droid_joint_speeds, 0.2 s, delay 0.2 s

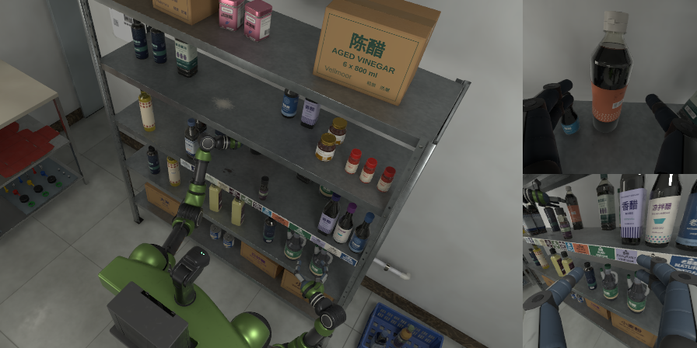R joints 36 23 138 105 -99 75, 504 -240 977, 85 52 -9, 52 -86 0, 75, tips 0 -47 146, 12 45 147, -12 45 146. L joints 18 69 76 62 -83 68, 856 322 1127, 98 -6 -21, -6 -100 0, 104, tips 0 61 145, 12 -60 147, -12 -60 147. Torso joints 272. Base. Camera -370 -445 2442, 59 32 -74, 56 -83 8

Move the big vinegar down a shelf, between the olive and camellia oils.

[0.00, 0.00, 0.00, 0.00, 0.00, 0.00, 0.40, 0.000, 0.000, 0.000, 0.000, 0.000, 0.000, 0.000, 0.000, 0.000, -0.05, 0.20, -0.48, 0.00, 0.14, -0.22, 0.17, 0.000, 0.000, 0.000, 0.000, 0.000, 0.000, 0.000, 0.000, 0.000, 0.000, 0.000, 0.000, 0.00]
